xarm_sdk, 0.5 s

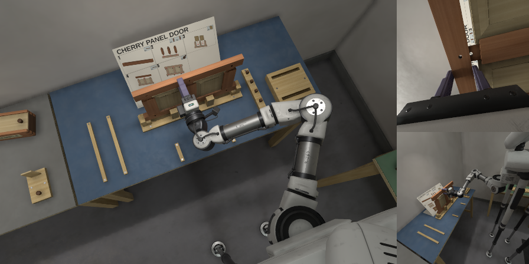R 814 130 289, 100 2 0, 0 0 -100, 45. Base. Camera 371 227 1228, 26 -10 -96, -35 -94 0
arm.set_servo_cartesian([813.8, 130.0, 289.2, -90.2, 0.0, -89.1])
arm.set_gripper_position(344)
base.move(0.0, 0.0, 0.0)

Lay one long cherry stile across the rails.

arm.set_servo_cartesian([813.1, 129.5, 278.0, -90.1, -0.1, -89.0])
arm.set_gripper_position(267)
base.move(0.1, 0.2, 0.0)
